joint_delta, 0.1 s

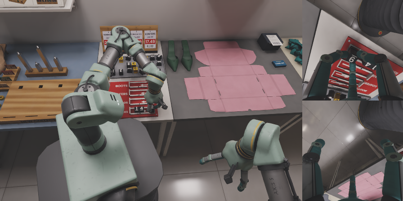R joints 105 41 -76 114 -120 136 116, 413 -185 255, 0 0 -100, 0 100 0, 142, tips 0 -82 147, 71 41 147, -71 41 147. L joints 93 58 -101 139 -124 101 -88, 326 245 51, -4 0 -100, -74 -67 2, 26, tips 0 20 146, 17 -10 146, -20 -11 147. Torso joints 312. Base. Camera 76 -242 915, 25 50 -83, 92 -39 4

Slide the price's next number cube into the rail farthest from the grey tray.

L489500495502488493506485t499495498i494502498m510506496 B500500500
